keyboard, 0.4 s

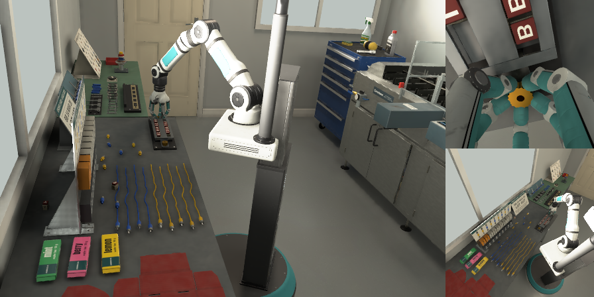R -276 851 2154, 0 100 0, -52 0 85, 21, tips 0 -19 145, 18 -8 146, 12 15 145, -9 16 145, -17 -5 145. Base. Camera 883, 4 42 90, 100 -8 0

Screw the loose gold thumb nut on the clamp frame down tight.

> a1 s1 e13 x15 index -1 2 -1 middle -1 0 -1 ring -2 -1 0 little 0 -1 1
